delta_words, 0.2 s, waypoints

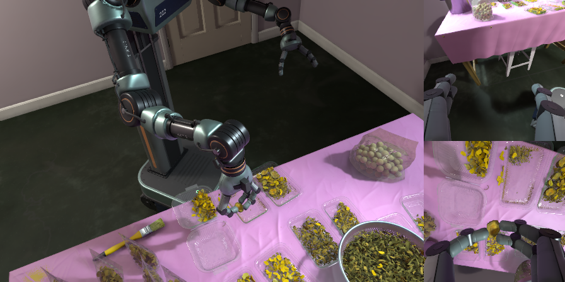R 0 745 484, 6 99 -10, 78 1 63, 13, tips 0 -17 129, 12 15 131, -12 9 131. L 287 820 1218, 18 60 -78, -98 13 -13, 126, tips 0 75 145, 12 -74 147, -12 -74 147. Camera 1613, -7 71 70, 100 10 0

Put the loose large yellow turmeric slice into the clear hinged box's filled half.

R left 79 down 37 away 38 tipnear 8 cw 6 tipright 6 close 13t500502499i500498499m500499499 L right 0
